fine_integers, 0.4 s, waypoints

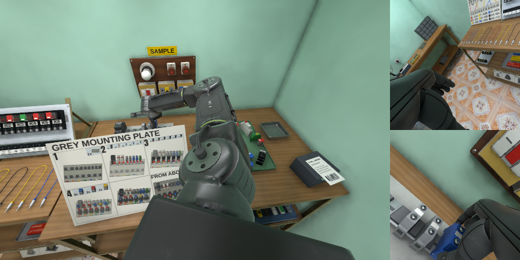R 451 -637 864, 0 0 -100, 38 -92 0, 30, tips 13 10 104, 11 68 105, 5 38 52, -9 36 47, -18 35 43. L 507 257 1162, 0 0 -100, -100 0 0, 81, tips 13 10 103, 18 -89 104, 3 -90 105, -11 -90 102, -24 -88 86. Base. Head -75 43. Camera 74 -81 1405, 19 -71 -68, -97 -26 0
45125,-63716,86419,30806,6117,-31,3048,1340,962,10450,1119,6780,10521,499,3760,5250,-873,3581,4682,-1833,3550,4271,50674,25669,116214,22209,-22206,-33,8060,1264,1036,10330,1773,-8905,10425,335,-8954,10525,-1054,-9011,10210,-2366,-8788,8574,0,0,0,-13089,7510

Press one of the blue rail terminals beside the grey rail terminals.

45009,-63664,85389,30839,6022,65,1552,1552,3936,9748,1599,3882,9833,499,3762,5242,-892,3598,4666,-1797,3551,4261,50666,25666,116219,22210,-22212,-16,8060,1264,1036,10330,1773,-8905,10425,335,-8954,10525,-1054,-9011,10210,-2366,-8788,8574,-5,-2,2,-13086,7510
